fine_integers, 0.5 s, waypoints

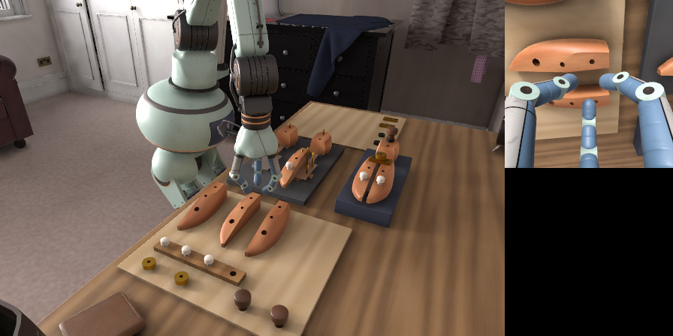R 370 -339 94, 0 3 -100, 59 81 2, 30, tips 0 -23 147, 20 11 146, -20 12 146. Base. Camera 698 -959 538, -42 76 -49, 88 48 0
37014,-33869,9436,-9714,-29831,-404,2967,0,-2287,14660,1970,1113,14646,-1986,1163,14633,0,0,0

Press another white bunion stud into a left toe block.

36639,-53288,7441,-9599,-29945,-74,2962,0,-2286,14664,1980,1098,14637,-1950,1216,14615,-3,-1,0
